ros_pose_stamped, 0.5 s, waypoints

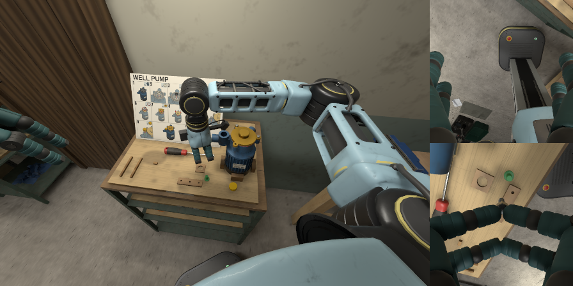R 431 -117 973, 1 0 -100, -99 11 -1, 0, tips 19 -7 109, 19 9 109, -19 5 107, -19 -6 107. L 362 197 1205, 0 0 -100, 0 -100 0, 112, tips 19 66 131, 19 -66 131, -19 -66 131, -19 66 131. Base. Head -24 49. Camera 125 -32 1391, 60 -27 -75, -41 -91 0
right_pose: {position: {x: 0.4311, y: -0.1172, z: 0.9727}, orientation: {x: -0.667, y: 0.745, z: -0.003, w: 0.003}}
right_gripper: {position: 0.0003}
right_thumb: {thumb_x: 0.0186, thumb_y: -0.0075, thumb_z: 0.1088}
right_index: {index_x: 0.0186, index_y: 0.0091, index_z: 0.1090}
right_middle: {middle_x: -0.0186, middle_y: 0.0051, middle_z: 0.1072}
right_ring: {ring_x: -0.0186, ring_y: -0.0063, ring_z: 0.1070}
left_pose: {position: {x: 0.3619, y: 0.1966, z: 1.2052}, orientation: {x: 1.000, y: 0.001, z: -0.001, w: 0.001}}
left_gripper: {position: 0.1117}
left_thumb: {thumb_x: 0.0186, thumb_y: 0.0661, thumb_z: 0.1310}
left_index: {index_x: 0.0186, index_y: -0.0661, index_z: 0.1310}
left_middle: {middle_x: -0.0186, middle_y: -0.0661, middle_z: 0.1310}
left_ring: {ring_x: -0.0186, ring_y: 0.0662, ring_z: 0.1310}
base: {forward: 0.0000, left: 0.0000, turn_left: 0.000}
head: {pan: -0.421, tilt: 0.850}

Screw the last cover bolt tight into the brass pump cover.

right_pose: {position: {x: 0.3901, y: -0.2020, z: 1.0363}, orientation: {x: -0.903, y: 0.430, z: -0.001, w: -0.002}}
right_gripper: {position: 0.0005}
right_thumb: {thumb_x: 0.0186, thumb_y: -0.0031, thumb_z: 0.1055}
right_index: {index_x: 0.0186, index_y: 0.0025, index_z: 0.1044}
right_middle: {middle_x: -0.0186, middle_y: 0.0011, middle_z: 0.1044}
right_ring: {ring_x: -0.0186, ring_y: -0.0014, ring_z: 0.1033}
left_pose: {position: {x: 0.3619, y: 0.1962, z: 1.2053}, orientation: {x: 1.000, y: 0.001, z: -0.001, w: 0.001}}
base: {forward: 0.0002, left: 0.0005, turn_left: 0.000}
head: {pan: -0.416, tilt: 0.849}
